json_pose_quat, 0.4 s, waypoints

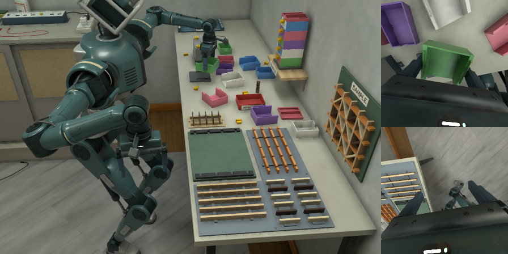R 343 -488 246, 0 0 -100, -90 -43 -1, 110. L 315 509 107, 0 -1 -100, -16 -99 1, 91. Base. Camera 684 -1199 960, -22 78 -59, 97 26 -1
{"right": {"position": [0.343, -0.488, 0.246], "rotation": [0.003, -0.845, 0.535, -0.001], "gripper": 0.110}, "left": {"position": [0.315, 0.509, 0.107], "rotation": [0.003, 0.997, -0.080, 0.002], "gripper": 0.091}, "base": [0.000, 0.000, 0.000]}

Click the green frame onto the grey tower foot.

{"left": {"position": [0.292, 0.527, 0.088], "rotation": [0.002, 0.999, 0.036, 0.002], "gripper": 0.086}}
